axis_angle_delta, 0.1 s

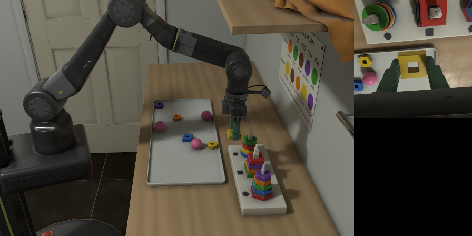R 624 -290 962, 0 1 -100, -29 -96 0, 39. Base. Camera 154 -1232 1619, 25 83 -50, 95 -30 -3

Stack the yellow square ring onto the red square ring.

position: 3.1 -3.6 0.9; rotation: -0.68 -0.72 -0.16 0.3; gripper: 2.6
